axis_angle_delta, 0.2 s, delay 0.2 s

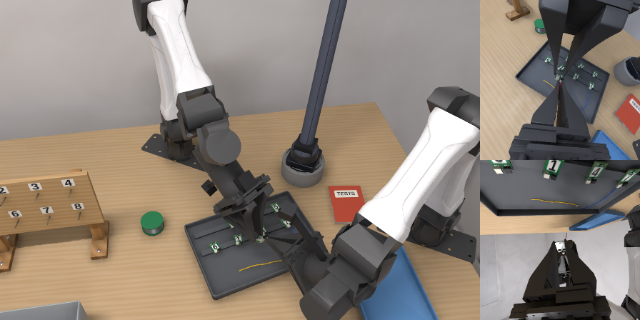R 274 -9 95, 27 74 -62, -94 33 -1, 17. L 287 29 115, -27 -75 -60, -94 34 0, 4. Camera 732 169 795, -64 -29 -71, -41 91 0

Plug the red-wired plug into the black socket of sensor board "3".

right gripper: 1.2
left position: -0.5 -0.1 -0.3; rotation: 0.48 -0.51 0.72 0.6; gripper: 0.0
